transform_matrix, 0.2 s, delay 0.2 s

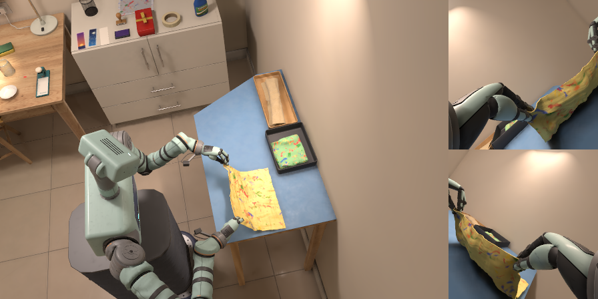R 466 -101 118, 42 50 -76, 78 24 58, 0, tips 13 34 106, 17 45 106, 3 40 106. L 466 161 118, 50 -36 -78, -79 17 -59, 0, tips 11 -34 106, 18 -44 106, 3 -40 106. Base. Camera 434 -700 1616, 2 53 -85, 98 -18 -9
right matrix: -0.474 0.775 0.418 0.466 0.833 0.240 0.498 -0.101 0.286 0.584 -0.760 0.118; gripper: 0.000; thumb: 0.013 0.034 0.106; index: 0.017 0.045 0.106; middle: 0.003 0.040 0.106
left matrix: -0.351 -0.790 0.503 0.466 -0.914 0.175 -0.365 0.161 0.201 -0.588 -0.784 0.118; gripper: 0.000; thumb: 0.011 -0.034 0.106; index: 0.018 -0.044 0.106; middle: 0.003 -0.040 0.106
base: 0.000 0.000 0.000

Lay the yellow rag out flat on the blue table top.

right matrix: -0.487 0.754 0.441 0.434 0.832 0.247 0.497 -0.101 0.266 0.609 -0.747 0.076; thumb: 0.014 0.051 0.101; index: 0.016 0.036 0.103; middle: 0.004 0.036 0.104
left matrix: -0.364 -0.769 0.525 0.434 -0.913 0.183 -0.365 0.161 0.185 -0.612 -0.769 0.077; thumb: 0.014 -0.050 0.101; index: 0.017 -0.032 0.102; middle: 0.004 -0.036 0.103
